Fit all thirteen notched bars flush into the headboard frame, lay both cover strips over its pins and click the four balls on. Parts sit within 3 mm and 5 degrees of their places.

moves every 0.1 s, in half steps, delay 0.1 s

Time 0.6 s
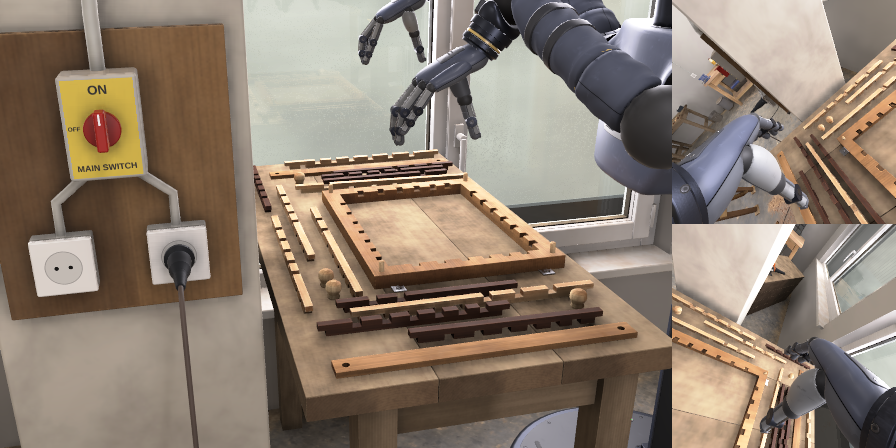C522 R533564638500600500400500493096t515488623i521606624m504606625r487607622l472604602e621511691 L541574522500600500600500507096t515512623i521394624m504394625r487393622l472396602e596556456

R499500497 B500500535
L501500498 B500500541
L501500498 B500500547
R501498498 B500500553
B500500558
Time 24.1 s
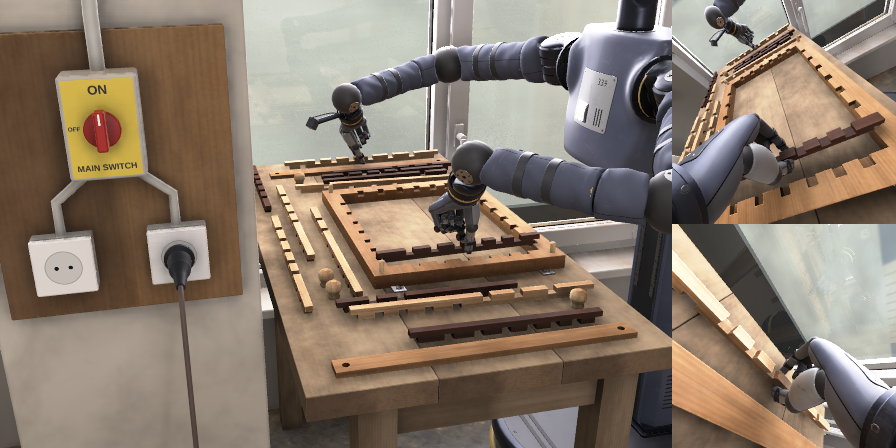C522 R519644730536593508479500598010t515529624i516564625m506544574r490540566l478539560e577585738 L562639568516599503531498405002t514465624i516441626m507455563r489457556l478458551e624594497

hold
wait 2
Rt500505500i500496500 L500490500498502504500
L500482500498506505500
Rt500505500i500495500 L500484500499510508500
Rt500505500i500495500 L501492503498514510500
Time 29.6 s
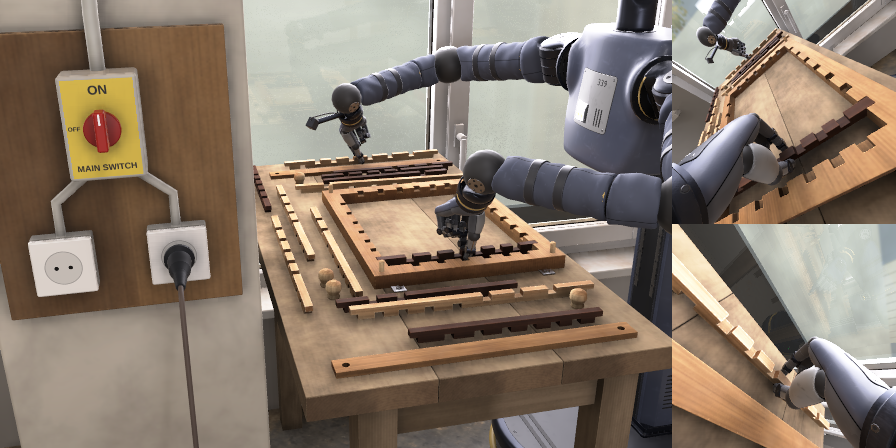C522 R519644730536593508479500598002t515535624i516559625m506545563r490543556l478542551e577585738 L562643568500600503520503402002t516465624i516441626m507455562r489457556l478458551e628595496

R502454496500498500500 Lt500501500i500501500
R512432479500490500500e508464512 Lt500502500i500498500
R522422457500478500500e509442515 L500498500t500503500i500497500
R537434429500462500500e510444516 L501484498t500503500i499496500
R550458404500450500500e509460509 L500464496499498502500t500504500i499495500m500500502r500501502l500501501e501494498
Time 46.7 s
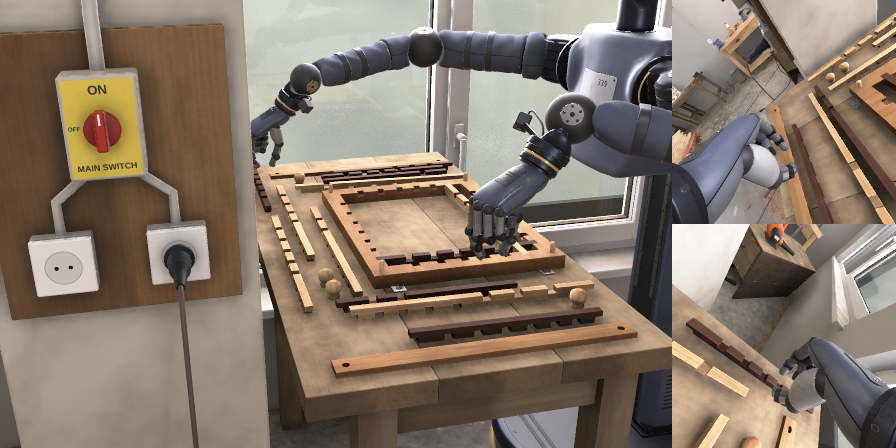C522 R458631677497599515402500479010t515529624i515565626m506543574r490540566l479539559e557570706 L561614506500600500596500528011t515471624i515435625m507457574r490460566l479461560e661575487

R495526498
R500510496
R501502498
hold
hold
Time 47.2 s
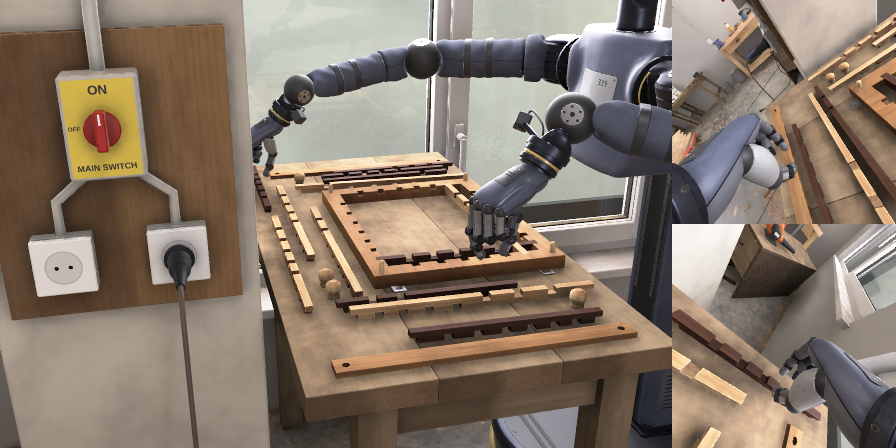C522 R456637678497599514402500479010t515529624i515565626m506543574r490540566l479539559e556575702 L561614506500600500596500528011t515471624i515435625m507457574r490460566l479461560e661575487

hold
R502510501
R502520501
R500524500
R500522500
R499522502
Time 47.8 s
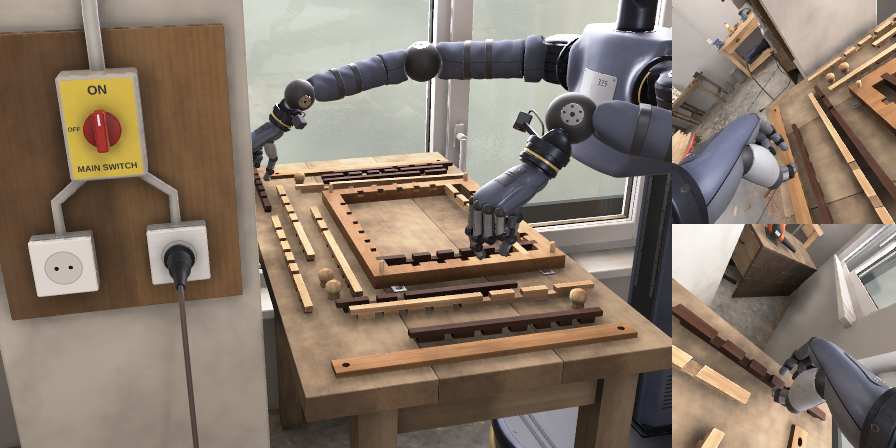C522 R456640678497599514402500479010t515529624i515565626m506543574r490540566l479539559e556577701 L561614506500600500596500528011t515471624i515435625m507457574r490460566l479461560e661575487

R499518502
hold
hold
R501500498
hold
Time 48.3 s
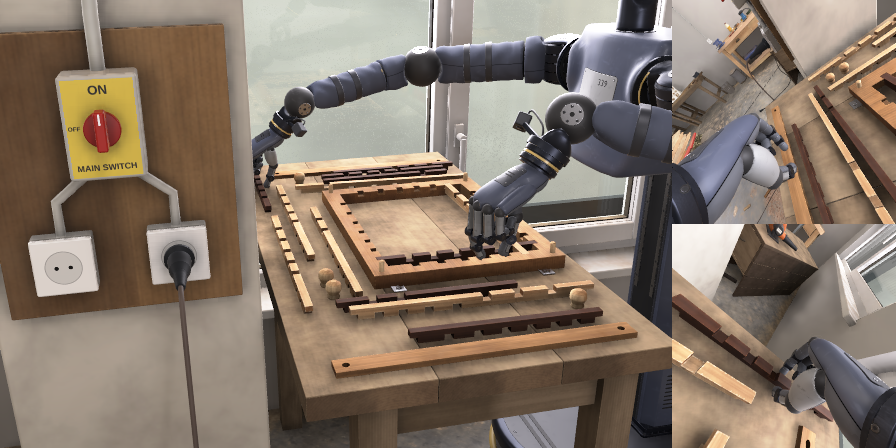C522 R456644678497599514402500479010t515529624i515565626m506543574r490540566l479539559e556579700 L561614506500600500596500528011t515471624i515435625m507457574r490460566l479461560e661575487

hold
hold
Rt500504500i500494500
hold
Rt500504500i501494500
Rt500504500i501493499
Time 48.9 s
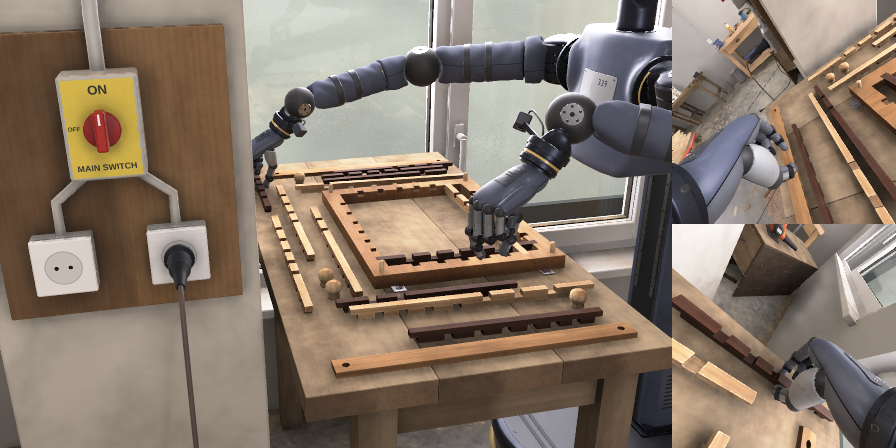C522 R456644678497599514402500479005t515532624i515560626m506543574r490540566l479539559e556579700 L561614506500600500596500528011t515471624i515435625m507457574r490460566l479461560e661575487

Rt500499500i500497499
Rt501505499i501493498r500500499
Rt501511496i502489496m501500497r500500497l500500498
Rt501515495i502487495
Ri502487495m500500497r500500497l501500497
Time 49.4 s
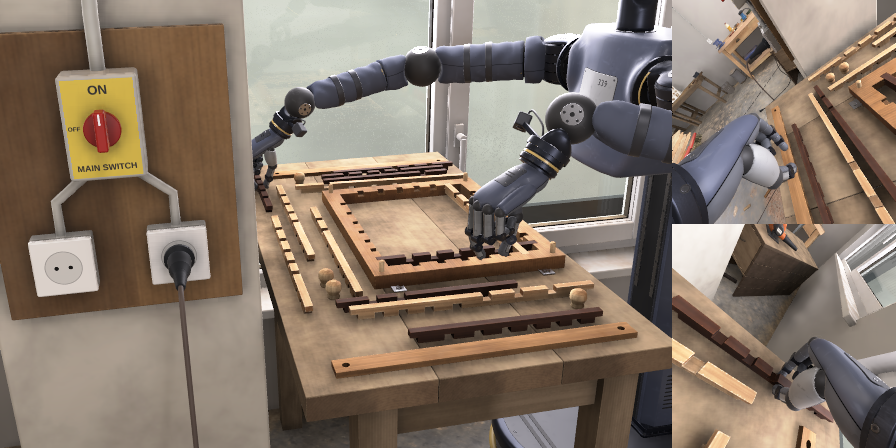C522 R456644678497599514402500479002t515533624i516557625m506543572r490540564l479539558e556579700 L561614506500600500596500528011t515471624i515435625m507457574r490460566l479461560e661575487

Rt501514496i502486495m500500497r500500497
R500488500m500500497l501501498
R500468500m500500497r500500497l500500498
R510444493500502500500m500500497l500500498e503458519
R526422481500504500500m500500497r500500497l500500498e508436532
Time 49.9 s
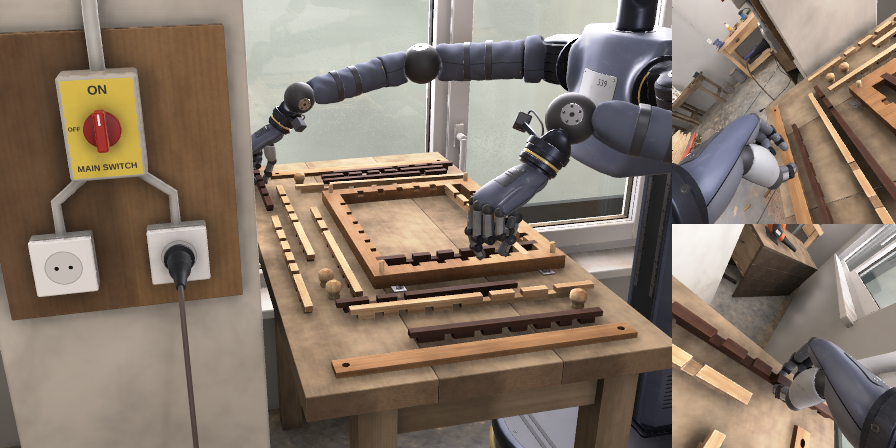C522 R456640678497599514402500479002t515533624i516557625m507543568r491540560l479540555e556578701 L561614506500600500596500528011t515471624i515435625m507457574r490460566l479461560e661575487

R550424463500508500500
R574448443501512498500m500500497r499501498l500501498
R587470429501516498500
R591486425500516500500
R594494424500516500500m500501499r500501499l500501499
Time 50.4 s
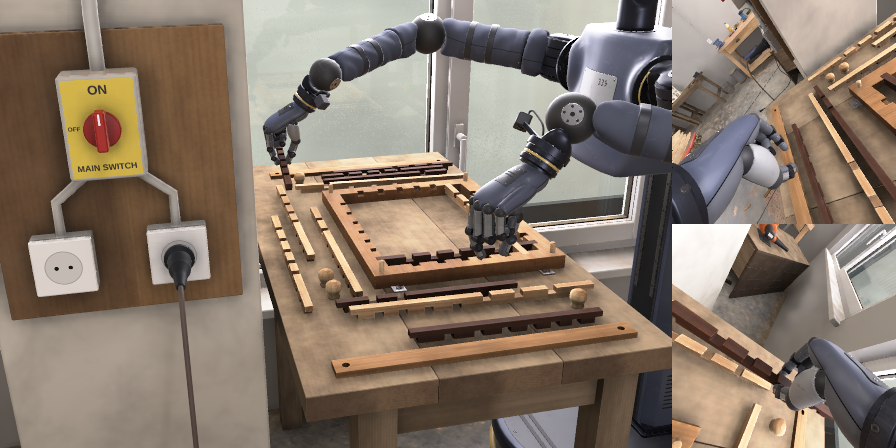C522 R474625664498599514401499490002t515533624i516557625m507544564r490541557l479540552e559561710 L561614506500600500596500528011t515471624i515435625m507457574r490460566l479461560e661575487

R594498424499516497500e499474487
R594502424499516497500e494476473
R594502424501518498500t502514495m500501499r500501499l500501499e491482465
R594500424501518498500e489482456
R593500421501516498500e487484446
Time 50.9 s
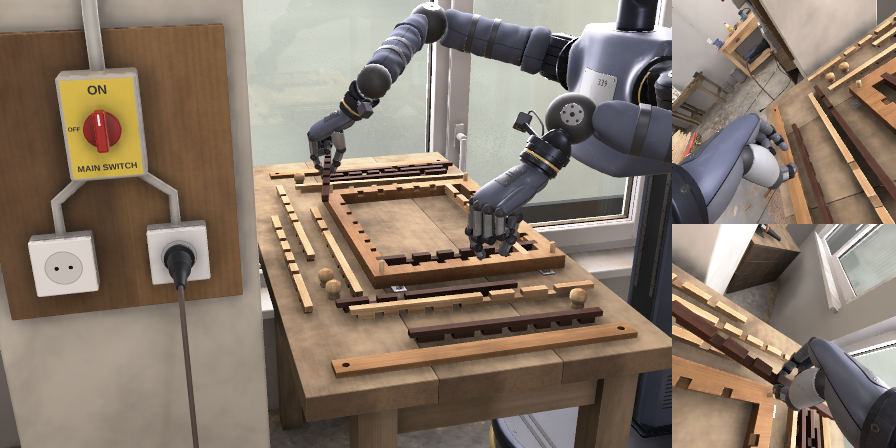C522 R500625643500599514400499506003t515534624i516557626m507545563r490542556l478542551e559555707 L561614506500600500596500528011t515471624i515435625m507457574r490460566l479461560e661575487

R592500423501516498500e487490441
R591500425498516499500e488492433
R589504428498516499500e490492430
R583504432501514498500
R576512438501512498500
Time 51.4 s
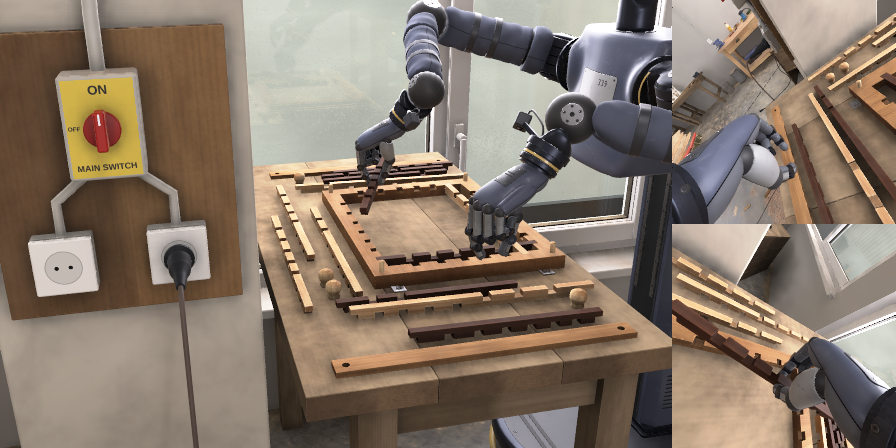C522 R525625623502599513402499521003t515534624i516557626m507545562r490542556l478542551e556551690 L561614506500600500596500528011t515471624i515435625m507457574r490460566l479461560e661575487

R569520445501512498500
R555530455501510498500
R542540466498508499500
R528546477e499522464
R514546489500502500500
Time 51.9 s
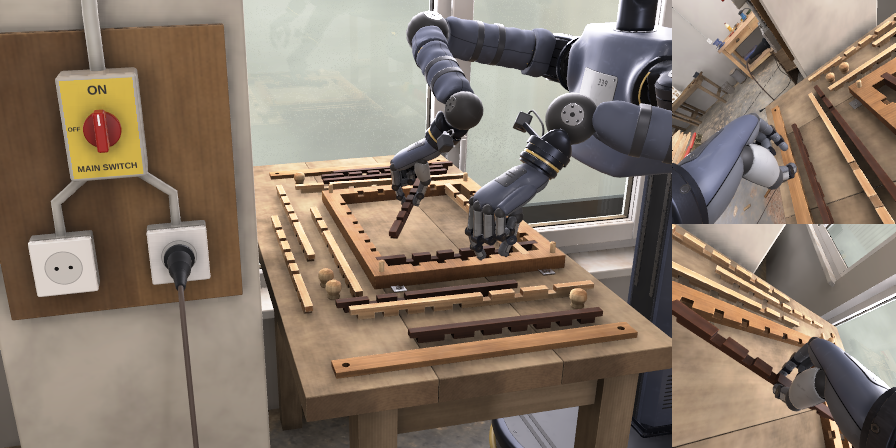C522 R541633610504599513405500530003t515534624i516557626m507545562r490542556l478542551e555556672 L561614505500600500596500528011t515471624i515435625m507457574r490460566l479461560e661575487

R506544496
R503536499
R499528502
R499518502
R500510500
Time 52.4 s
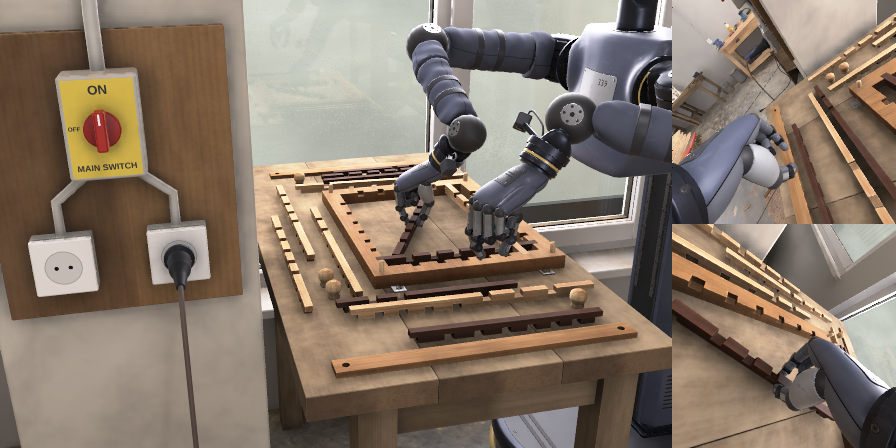C522 R542643609504599514405500531003t515534624i516557626m507545562r490542556l478542551e554562668 L561614506500600500596500528011t515471624i515435625m507457574r490460566l479461560e661575487

R500504500
hold
hold
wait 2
Rt501507498i501493498 L480504515
Rt501500500i500499500 L459508532500502500500
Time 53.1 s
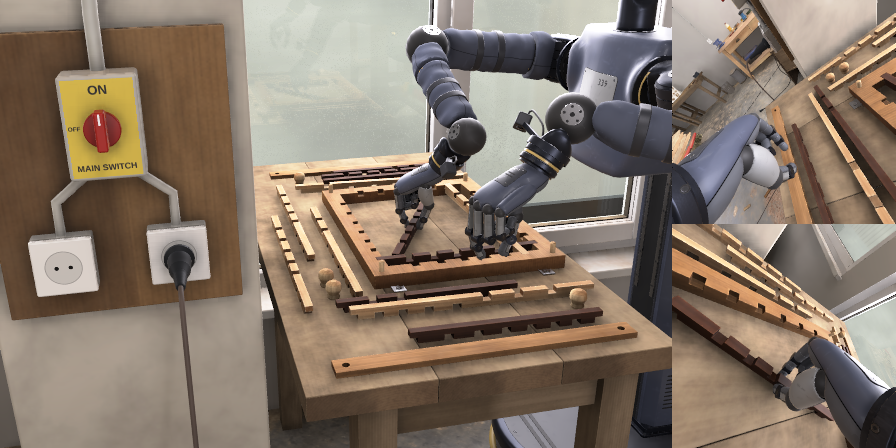C522 R542644609504599513405500530003t515534624i516557626m507545562r490542556l478542551e554563668 L561614506500600500596500528011t515471624i515435625m507457574r490460566l479461560e661575487

Rt500498500i500501500 L436510550
R499498502t500497500i500502500 L419512562500502500500
R500482500t500497500i500504500 L411514570
R500460500500498500500t500497500 L409516571500502500500
R502438501500488500500t500498500i499505500m500500502r500499502l500499501 L409514571499504502500
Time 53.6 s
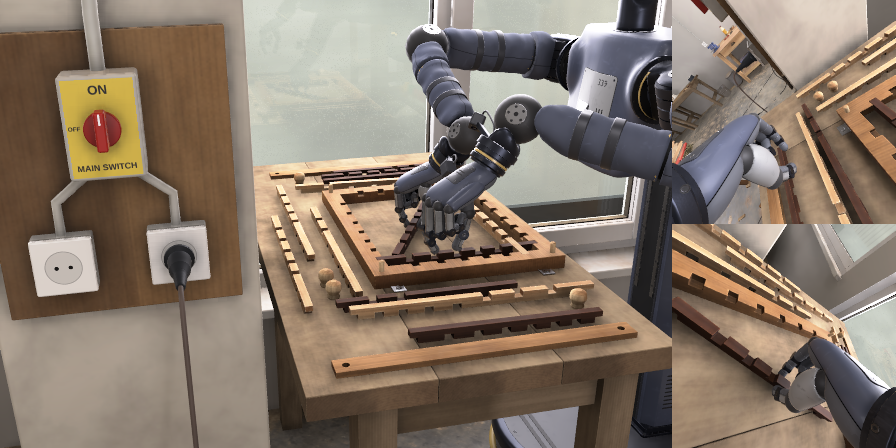C522 R542643609504599513405500530008t515530624i516560626m507545562r490542556l478542551e554562668 L543618519500600501596499527011t515471624i515435625m507457574r490460566l479461560e638582490

R502428501498474499500t500500501m500500504r500499504l500498504e507446534 L411514572
R502444501498458499500t500501500m500499505l501498506 L411514572500502500500
R502470501498446499500m500498508r500499506l501499503 L411514572500502500500
R502490501497444501500t500500499m500499505r500499505l500500502 L409516571499504502500
R499498502497444501500t500499500m499501504r500499504l500500502e503492556 L409516571e417500572
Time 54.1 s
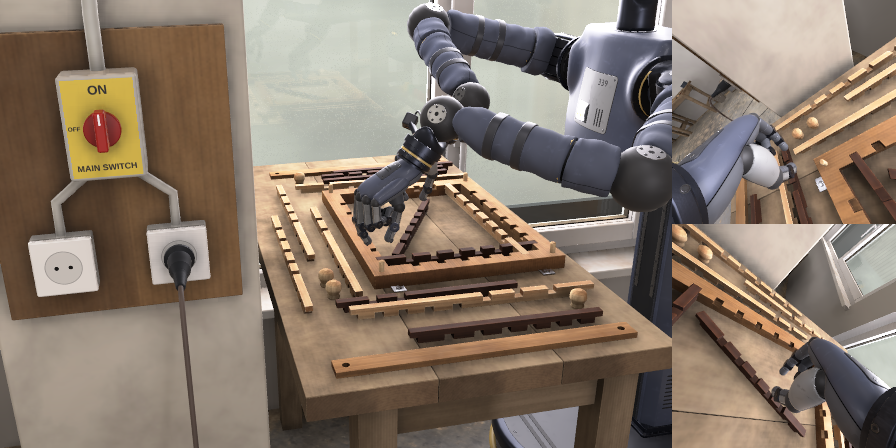C522 R542628609500599513400500500010t515529624i515565626m507544568r490541561l478540556e556552678 L517622539501600501597499524011t515471624i515435625m507457574r490460566l479461560e609587504

R502500501496442498500m499500502 L409514571499502502500
R502500501496442498500m500500502r500500502 L410514569499502502500
R501500503496442498500m500500502l500500502 L412520568499502502500
R501500503499442497500m500500502e510500555 L417524563499502502500
R502500501499444497500 L431534550499502502500
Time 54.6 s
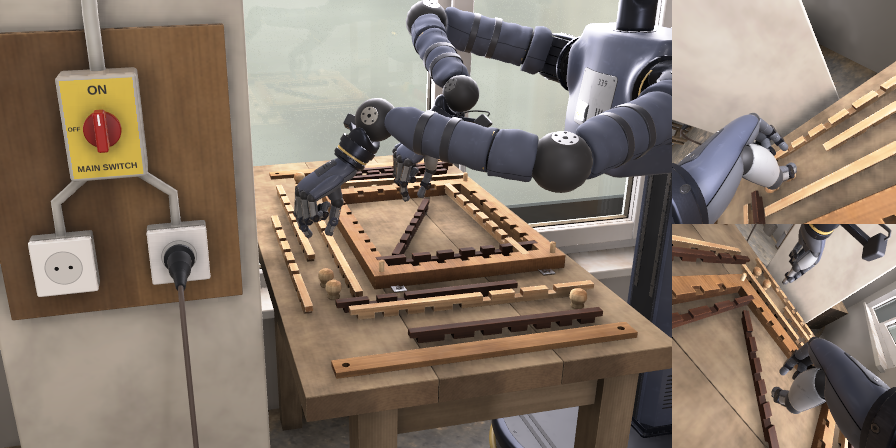C522 R542628609494599509415500447011t515528624i515565626m506544573r490540565l478540558e557552694 L492627559501600500598499522011t515471624i515435625m507457574r490460566l479461560e588587528

R500500500496444498500l501499501 L451542535
R500500500496442498500e511496538 L473542516
R502500501499442497500 L489534504
R502500501499442497500 L498518499501502503500
R500498500499442497500 L501506498
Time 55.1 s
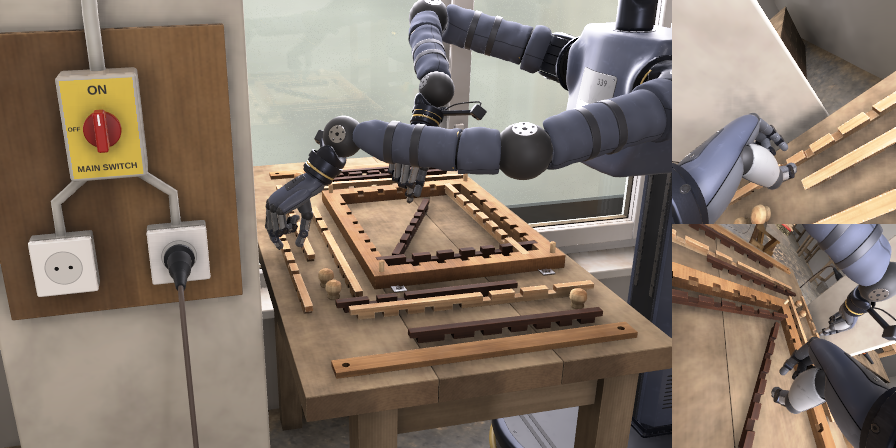C522 R542628609493600504456500410011t515528624i515565626m506544574r490540566l479539560e560551705 L480636568501600500598499521011t515471624i515435625m507457574r490460566l479461560e580588546

R498498499499444497500e496538518
R500500500499444497500
R501502503501442498500
R502500501501442498500 L500500500
R503500499501440498500
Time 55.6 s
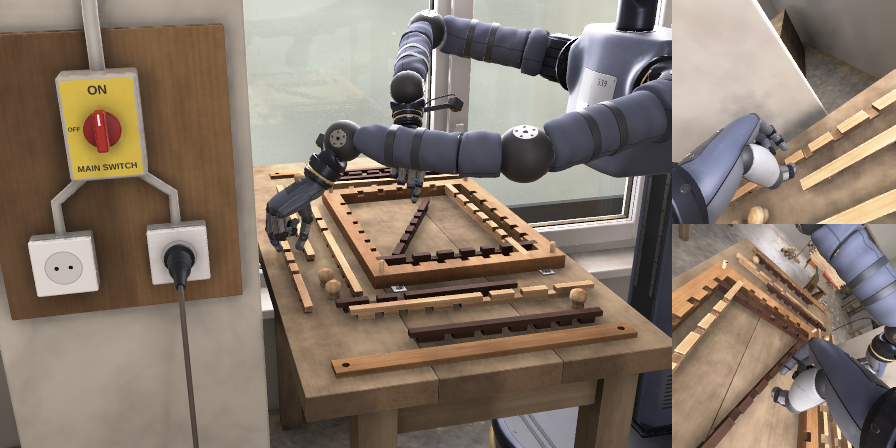C522 R542628609494600500508500400011t515528624i515565626m506544574r490540566l479539560e559561708 L480637568500600500598500520011t515471624i515435625m507457574r490460566l479461560e581589545

R500500500501440498500
R500500500502442496500
R500500500502442496500
R500500500501442498500e487516450
R500500500503442499500
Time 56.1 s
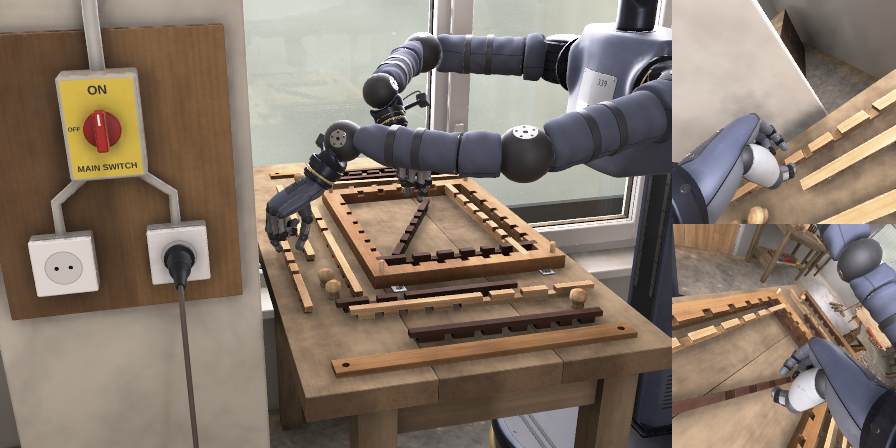C522 R543628609498600499560500420011t515528624i515565626m506544574r490540566l479539560e555572700 L480637567500600500598500520011t515471624i515435625m507457574r490460566l479461560e580589545

R500502500503444499500
R501508498503446499500e491504441
R500520500503452499500
R500532500502460501500
R500540500502476501500
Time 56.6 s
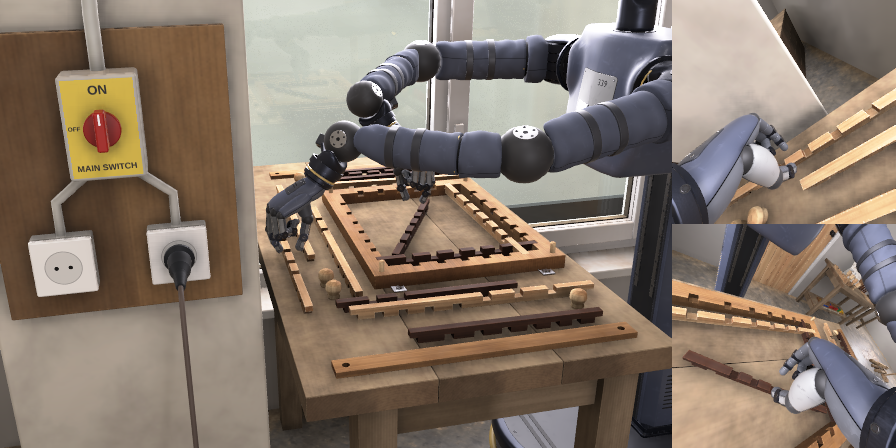C522 R543630609500600500592500460011t515528624i515565626m506544574r490540566l479539560e553574685 L480637567500600500598500520011t515471624i515435625m507457574r490460566l479461560e580589545

R500536500
R500522500500498500500
hold
hold
hold
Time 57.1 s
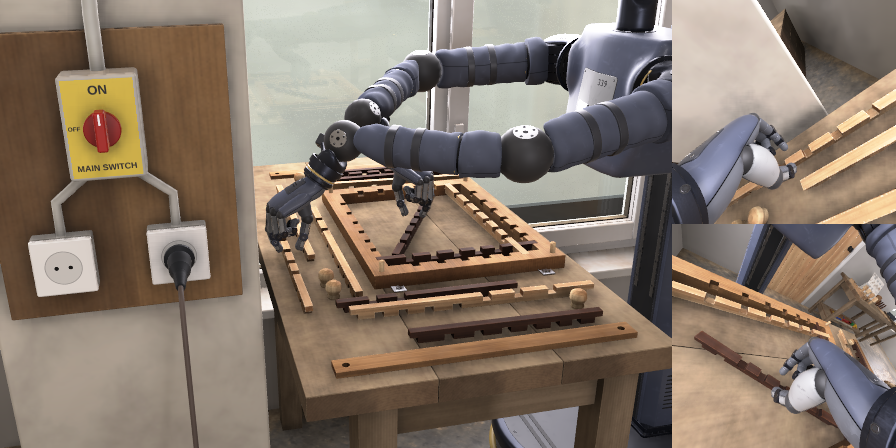C522 R543637609500600500596500471011t515528624i515565626m506544574r490540566l479539560e553579681 L480637567500600500598500520011t515471624i515435625m507457574r490460566l479461560e580589545

hold
R500510500
R500518500
R500522500
R500522500
R500520500e501502498
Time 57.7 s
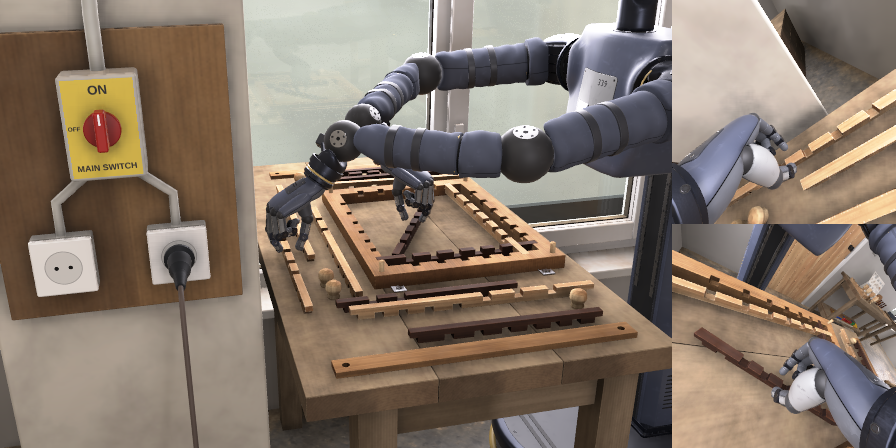C522 R542641609500600500596500471011t515528624i515565626m506544574r490540566l479539560e553580681 L480637567500600500598500520011t515471624i515435625m507457574r490460566l479461560e580589545

R500516500
R500508500
hold
hold
R500500500
hold
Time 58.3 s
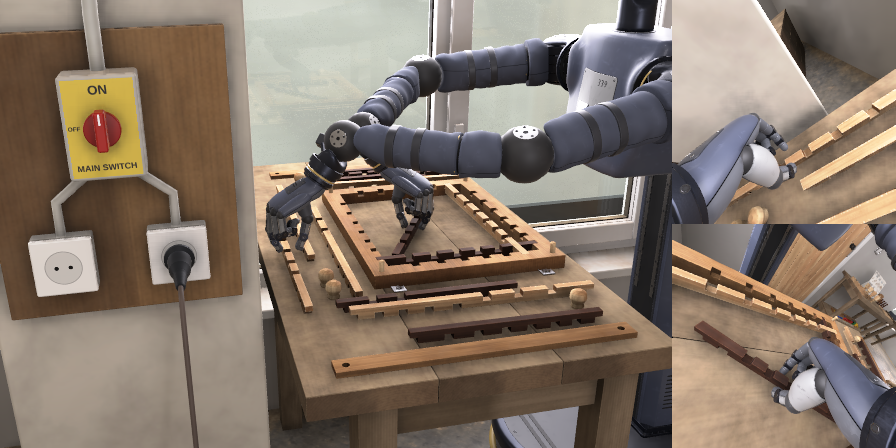C522 R542644609500600500596500471011t515528624i515565626m506544574r490540566l479539560e553581680 L480637567500600500598500520011t515471624i515435625m507457574r490460566l479461560e580589545

hold
Rt500505500i501493500
hold
Ri501493499
Rt500504500i501493499
Rt500502500i500495499
Rt501508497i501491497m500500498r500500499l500500499
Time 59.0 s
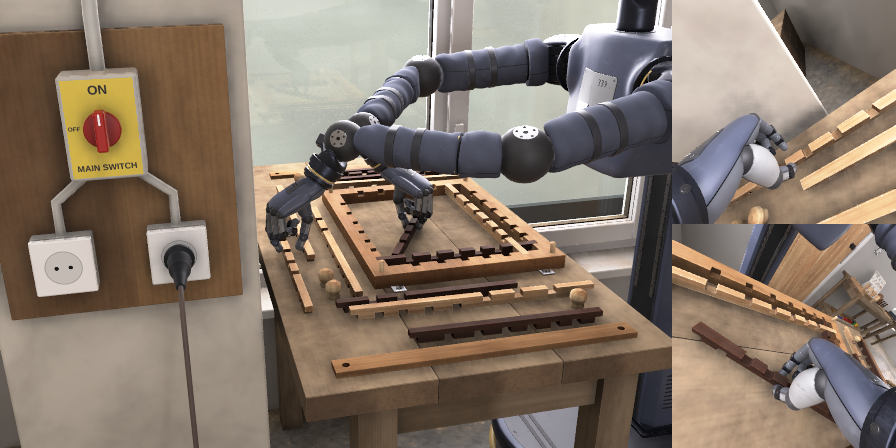C522 R542644609500600500596500471004t515532625i516558626m506544574r490540566l479539560e553581680 L480637567500600500598500520011t515471624i515435625m507457574r490460566l479461560e580589545

Rt501513495i502487495m500500497r500500497l500500497
Rt502515495i503486495m500500497l501500497
Rm500500497r500500497
Rm500500497r500500497l501501497
R500488500i501486495m500500497
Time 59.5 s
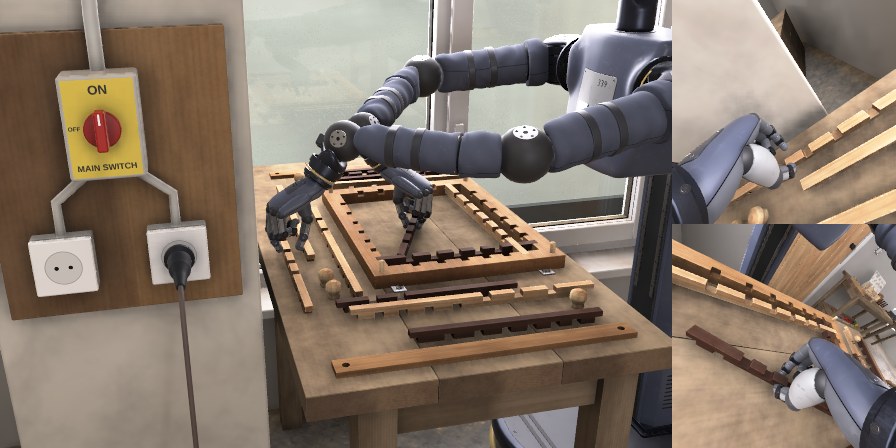C522 R542644609500600500596500471002t515533624i517557626m506544570r490540563l479539557e553581680 L480637567500600500598500520011t515471624i515435625m507457574r490460566l479461560e580589545

R500468500m500500497r500500497
R505444494500508500500m500500497r500500497l500500498
R512422483502520501500
R520424470503534499500m500500497r500501498l500500498e497458512
R528448453503546499500e501462512
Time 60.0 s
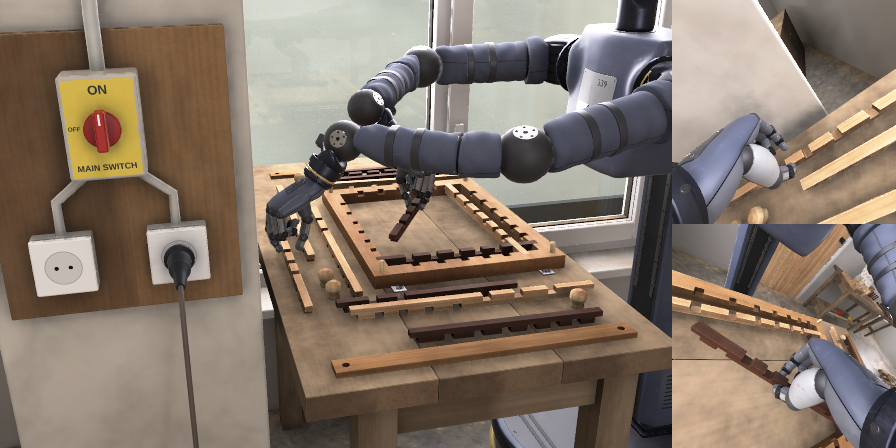C522 R544630607500600501592501461002t515533624i516557626m506544566r491540559l479540553e553576682 L480637567500600500598500520011t515471624i515435625m507457574r490460566l479461560e580589545

R531472446501554498500
R531488446501558498500m500501498r499501499l500501499
R531496446501558498500
R533500447501558498500e502472501
R533504447501558498500r500501499l500501499
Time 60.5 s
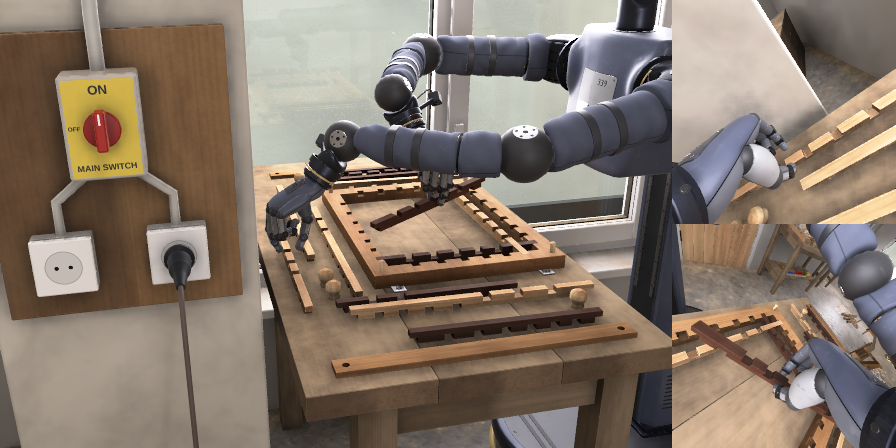C522 R553625592502600503560501420003t515533624i516557626m506545563r490541557l479541552e553569684 L480637567500600500598500520011t515471624i515435625m507457574r490460566l479461560e580589545

R533508447501556498500
R528520453499550497500
R524534462499540497500e503472473
R515540476499528497500e503482475
R508538488500514500500e501496483
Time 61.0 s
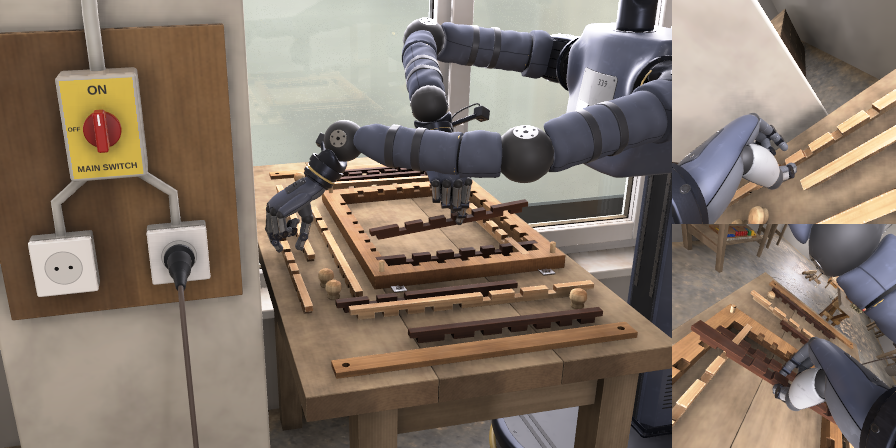C522 R561631580506600502519500402003t515533624i516557626m506545563r490542556l478542551e554560679 L480637567500600500598500520011t515471624i515435625m507457574r490460566l479461560e580589545

R502526496500506500500e500504491
hold
hold
hold
hold
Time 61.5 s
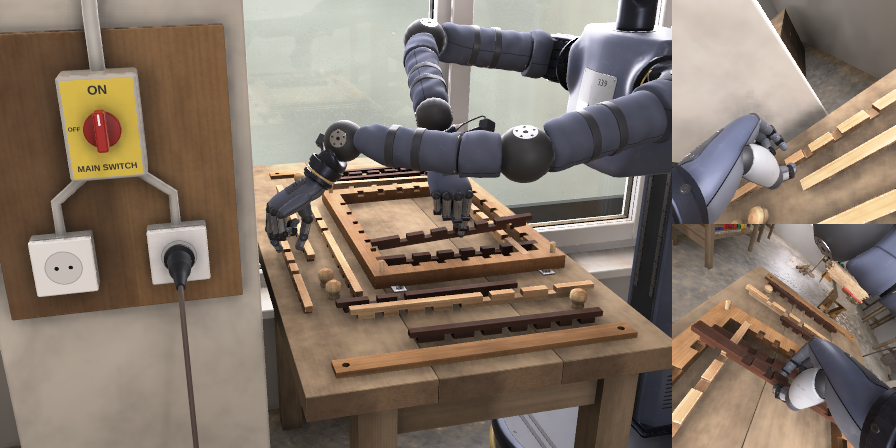C522 R561635579506600501514500401003t515533624i516557626m506545563r490542556l478542551e554560676 L480637567500600500598500520011t515471624i515435625m507457574r490460566l479461560e580589545

R500500500
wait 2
R498506499492502494500 L500508500
R496514498485506489500 L500518500
R496514500491504487500 L499524502
R497510501499500488500 L500522500
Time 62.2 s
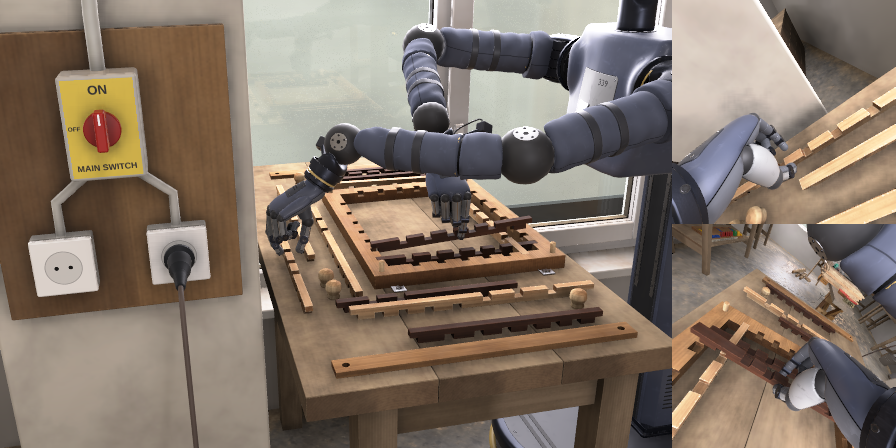C522 R561637578510599496512494401003t515533624i516557626m506545563r490542556l478542551e553565679 L480639567500600500598500520011t515471624i515435625m507457574r490460566l479461560e581590545

R500506500501496492500 L501518498
R501502498501492494500 L501516498
R501502498500490496500 L502510501
R500500500500490500500
R500500500500490500500
